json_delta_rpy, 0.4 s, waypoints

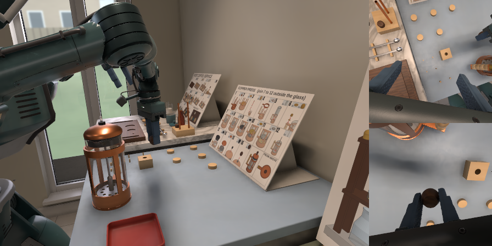R 425 39 143, 1 1 -100, -28 96 0, 29. L 367 285 310, 36 -21 -91, -49 -87 0, 98. Base. Camera 326 -680 367, 26 93 -24, 96 -29 -6

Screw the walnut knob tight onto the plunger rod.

{"right": {"position": {"x": -51.7, "y": -18.8, "z": 82.7}, "rotation": {"roll": -0.3, "pitch": 0.2, "yaw": 29.3}, "grip": 0.09}, "left": {"position": {"x": -0.1, "y": -0.1, "z": 0.4}}, "base": {"forward": 0.1, "left": 0.0, "turn_left": 0.0}}
